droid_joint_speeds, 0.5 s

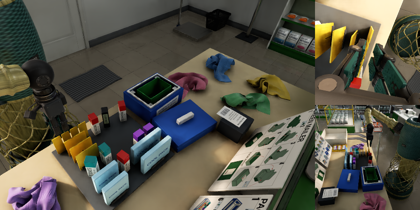R joints 138 65 46 134 -76 -78 -2, 520 -289 148, 0 0 -100, -88 47 0, 18. Torso joints 597. Base. Camera 968 -676 756, -16 70 -69, 96 28 6

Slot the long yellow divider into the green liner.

[-0.09, -0.02, -0.08, 0.02, -0.12, 0.12, 0.06, 0.84, 0.000, 0.000, 0.000, 0.000]
